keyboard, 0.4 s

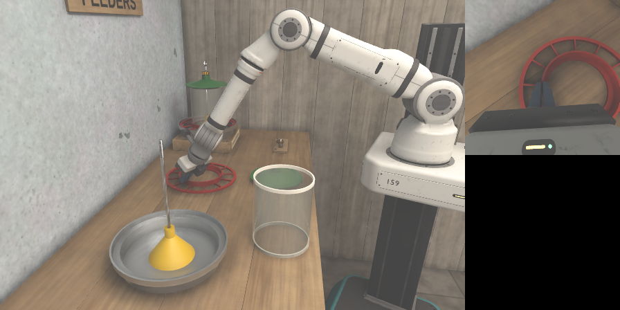R -171 491 1014, -43 81 40, 67 -1 74, 3. Base. Camera 1296, 0 37 93, 100 1 0

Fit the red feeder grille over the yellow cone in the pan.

> d5 r65 s41 q4 x3
